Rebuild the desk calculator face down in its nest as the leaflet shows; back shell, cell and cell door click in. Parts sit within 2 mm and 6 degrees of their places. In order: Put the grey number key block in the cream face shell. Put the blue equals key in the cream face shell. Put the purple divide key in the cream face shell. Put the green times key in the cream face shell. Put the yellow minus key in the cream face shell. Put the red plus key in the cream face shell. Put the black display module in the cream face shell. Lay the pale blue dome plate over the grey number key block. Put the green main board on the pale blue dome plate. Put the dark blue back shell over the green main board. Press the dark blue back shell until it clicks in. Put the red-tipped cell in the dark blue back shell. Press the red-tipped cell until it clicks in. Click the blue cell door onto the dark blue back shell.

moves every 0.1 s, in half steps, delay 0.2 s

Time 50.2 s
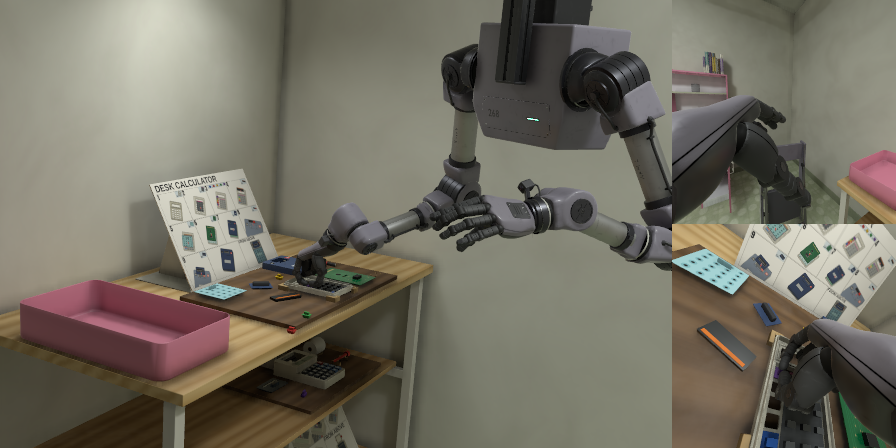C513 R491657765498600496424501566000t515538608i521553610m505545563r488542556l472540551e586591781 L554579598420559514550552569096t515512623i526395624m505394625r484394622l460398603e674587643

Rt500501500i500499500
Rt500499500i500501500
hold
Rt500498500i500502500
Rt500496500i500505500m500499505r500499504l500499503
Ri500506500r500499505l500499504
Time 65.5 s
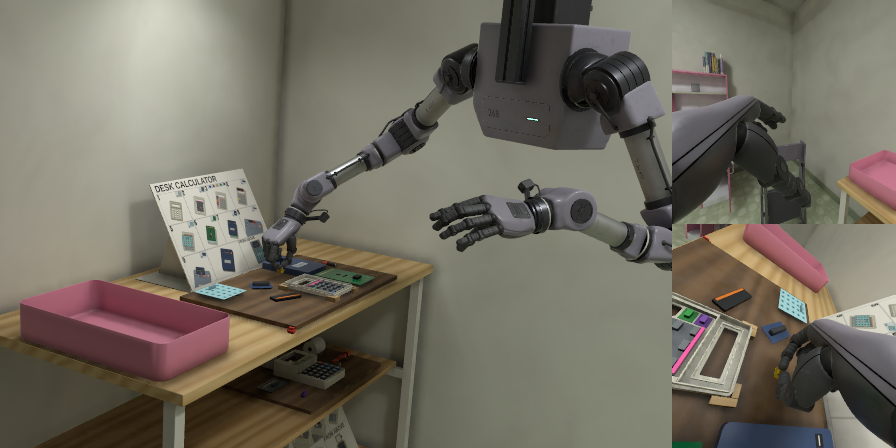C513 R472651789501600501423501436000t515538609i521553610m505544567r489540559l473538554e554557819 L554579598420559514550552569096t515512623i526395624m505394625r484394622l460398603e674587643

R536498462497546500500
R536498462499550502500m500501497l500501498
R537500461499556502500r500501499
R542502454499562502500
R545502454497566500500r500501499l500501499
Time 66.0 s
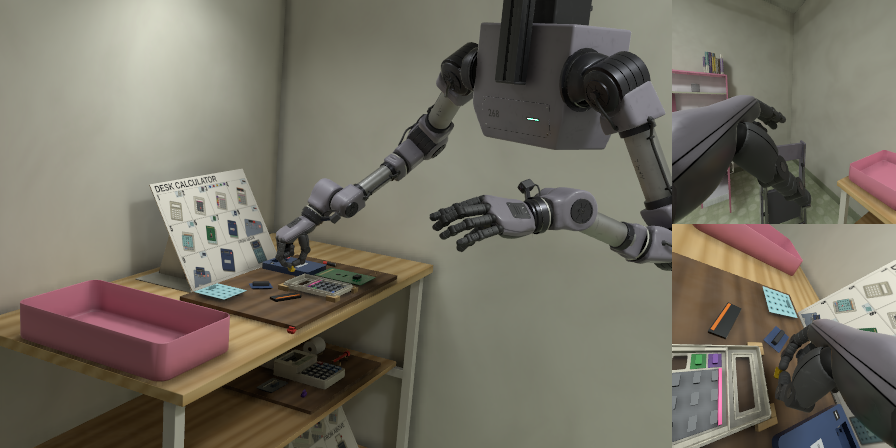C513 R480650780501600499404501471000t515538609i521553610m505544563r488542557l473539552e570564817 L554579598420559514550552569096t515512623i526395624m505394625r484394622l460398603e674587643

R546500453497570500500
R546500453500568500500
R545502451500566500500
R545504451498566499500
R541506456498560499500
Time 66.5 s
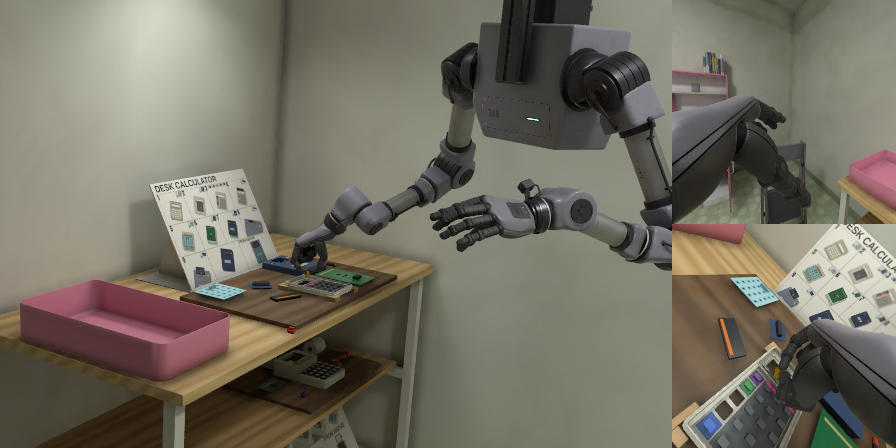C513 R492650768499600497405500531000t514538609i521553610m505545563r488542556l472540551e587582798 L554579598420559514550552569096t515512623i526395624m505394625r484394622l460398603e674587643

R534510464498550499500
R521516479500530497500
R509520492501514498500
R501518498
R500512500
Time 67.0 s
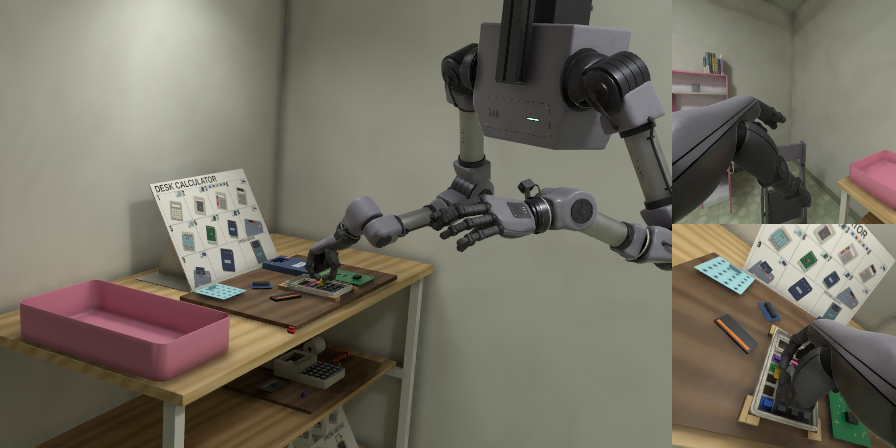C513 R499653761498600497423501563000t514538609i521553610m505545563r488542556l472540551e594591779 L554579598420559514550552569096t515512623i526395624m505394625r484394622l460398603e674587643

R500506500
R500504500
hold
hold
hold
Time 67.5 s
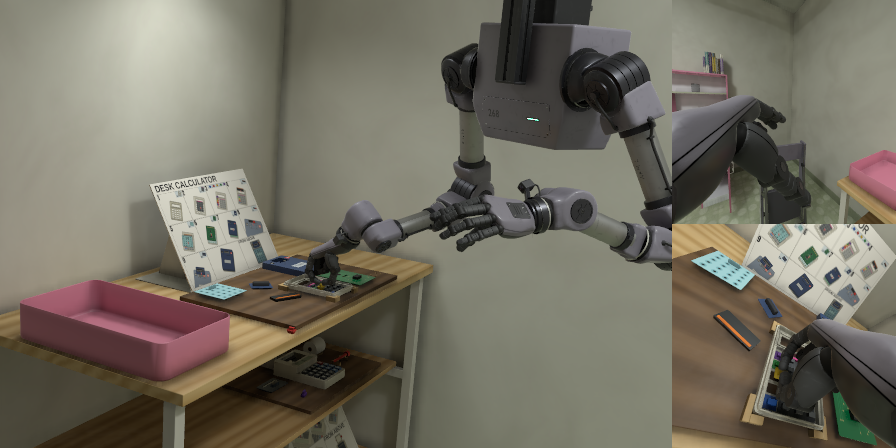C513 R499655761498600497423501564000t514538609i521553610m505545563r488542556l472540551e594591778 L554579598420559514550552569096t515512623i526395624m505394625r484394622l460398603e674587643

R498502499500504500500
R500504497500508500500
R500506497t503508496
R498506499
R499506502
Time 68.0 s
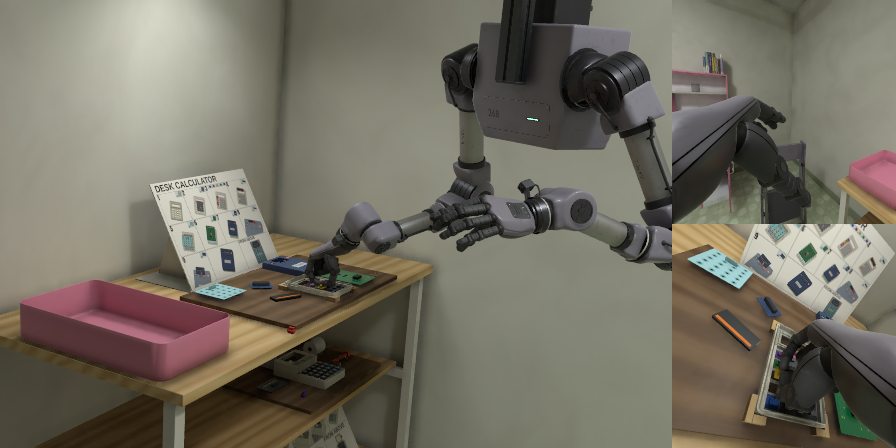C513 R499656760498600497425501566000t514538609i521552610m505545563r488542556l472540551e593592777 L554579598420559514550552569096t515512623i526395624m505394625r484394622l460398603e674587643

R500506500
R500508500
R500508500
hold
R500502500
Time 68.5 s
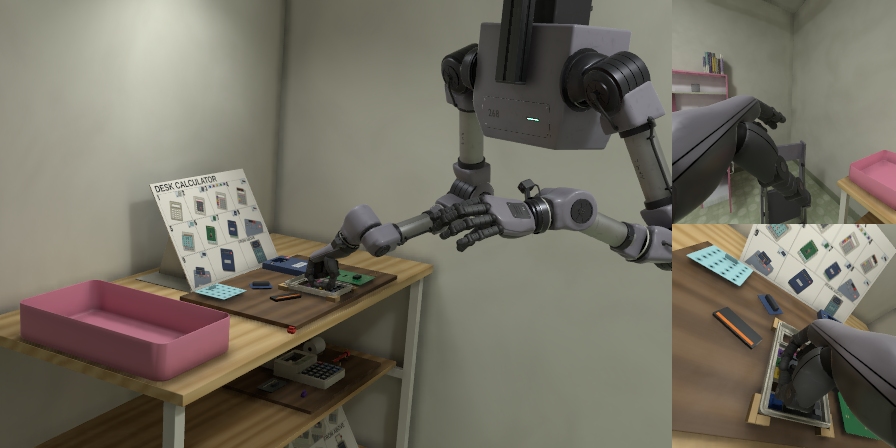C513 R499657760498600497425501566000t515538609i521552610m505545563r488542556l472540551e593592776 L554579598420559514550552569096t515512623i526395624m505394625r484394622l460398603e674587643

hold
hold
hold
Rt501504498i500496498
Rt499500500i500500501
Rt500499500i500501500
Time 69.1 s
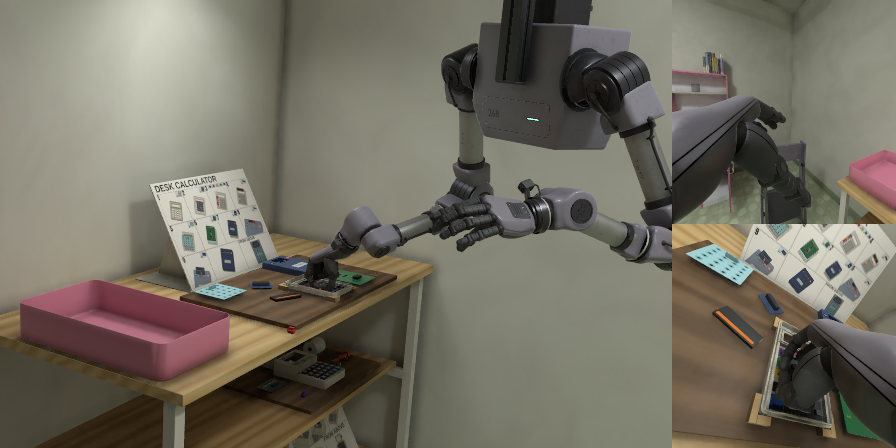C513 R499658760498600497425501566000t515538609i521552610m505545563r488542556l472540551e593592776 L554579598420559514550552569096t515512623i526395624m505394625r484394622l460398603e674587643

hold
Rt500498500i500502499m500500501
Rt500495500i500506500m500499505r500498504l500499504
Ri501506500m500500506r500497506l501498505
Rt501498500m500500506r500498508l501498506
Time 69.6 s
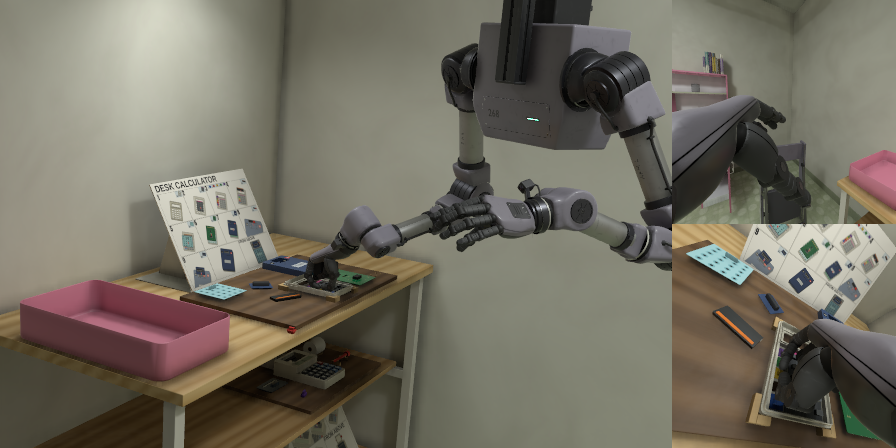C513 R499658760498600497425501566000t515535609i522555609m505544565r488542557l472540552e593592776 L554579598420559514550552569096t515512623i526395624m505394625r484394622l460398603e674587643

Rm500500506l500499504
Rr500500504l500500503
R500496500m500500503l500500502
R500488500
R498478493498494499500
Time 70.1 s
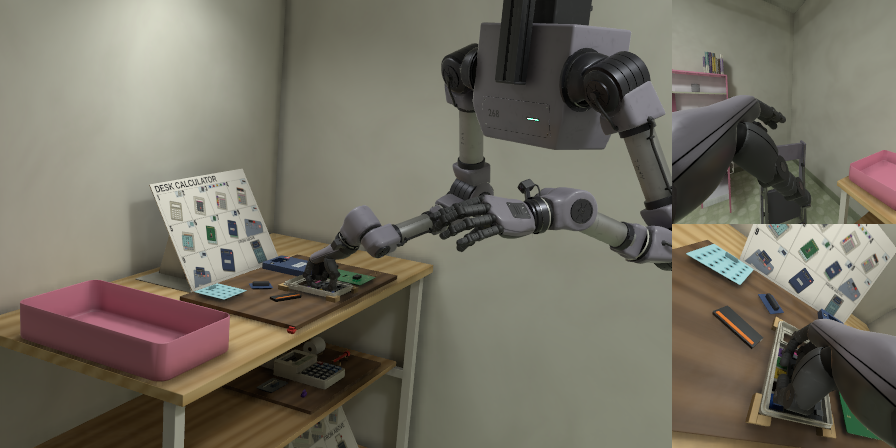C513 R499657760498600497425501566003t516533609i522559610m505544573r489540566l473538559e593592776 L554579598420559514550552569096t515512623i526395624m505394625r484394622l460398603e674587643

R493474478500482497500
R485476456500468494500
R478488433499452492500
R475496422499440489500
R473500415499436489500
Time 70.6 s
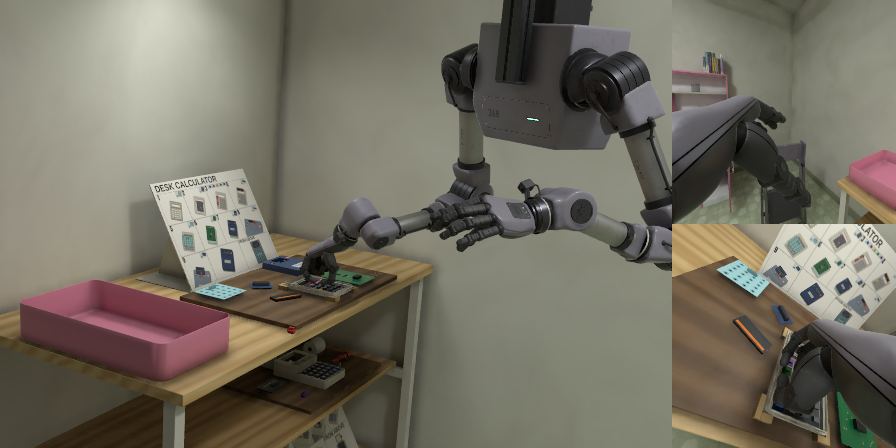C513 R496652750504600497410505543003t516533609i522559610m505544574r489540566l473538559e592593774 L554579598420559514550552569096t515512623i526395624m505394625r484394622l460398603e674587643

R473500418501438490500
R473500415501436490500
R474498417501436490500
R474498414502434491500
R476500415505436491500
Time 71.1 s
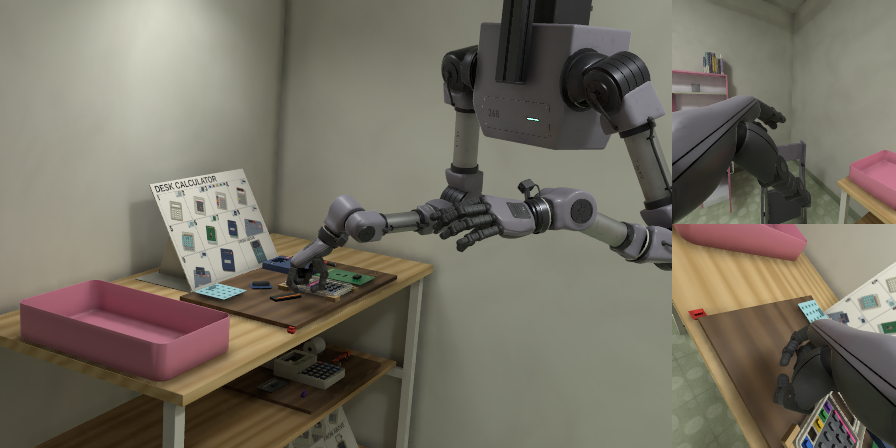C513 R490652730513599503401513493003t516533609i522559610m505544574r489540566l473538559e583596762 L554579598420559514550552569096t515512623i526395624m505394625r484394622l460398603e674587643

R476500415507436492500
R474500414507436492500
R474500417507438492500
R477500422507442492500
R482502432505448494500
